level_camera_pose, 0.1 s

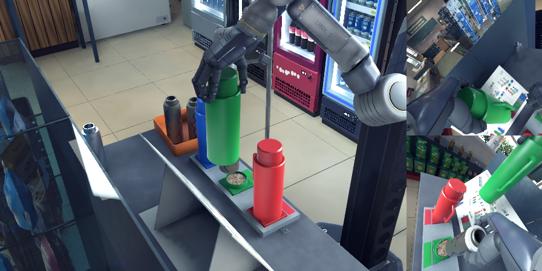R 34 626 972, 0 100 0, -21 0 -98, 51, tips 15 15 125, 21 81 126, 4 80 125, -12 74 122, -28 77 110. L 18 419 799, 0 100 0, 98 0 21, 69, tips 15 -5 125, 21 -88 125, 4 -88 125, -13 -83 122, -27 -81 111. Base. Camera 844, -3 55 83, 100 6 0
R508656493500600500479500402051t500500500i500500500m500500500r500500500l500500500 L505605450500600500598500521069t500500500i500500500m500500500r500500500l500500500 B500500500

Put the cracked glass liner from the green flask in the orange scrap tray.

R497650493500600500473500404036t501520497i500487499m500493499 L504605450500600500598500521054t500476498i498515499m501509499r500499500l499497498
